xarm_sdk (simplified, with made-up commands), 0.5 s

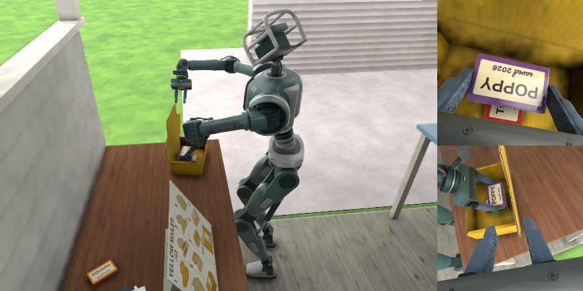R 524 -151 1045, -5 71 -70, 100 6 -1, 35. L 451 40 847, 61 4 -79, 5 -100 0, 93. Base. Camera 80 1438 1839, 12 -82 -56, -99 -14 0
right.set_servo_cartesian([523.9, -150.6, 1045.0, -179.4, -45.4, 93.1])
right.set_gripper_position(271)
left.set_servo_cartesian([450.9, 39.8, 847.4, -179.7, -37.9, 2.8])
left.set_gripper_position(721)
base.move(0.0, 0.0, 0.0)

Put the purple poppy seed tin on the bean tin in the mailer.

right.set_servo_cartesian([523.8, -150.6, 1045.0, -179.4, -45.4, 93.1])
left.set_servo_cartesian([450.3, 40.2, 837.5, -179.7, -37.9, 2.8])
left.set_gripper_position(645)
base.move(-0.1, 0.0, 0.0)
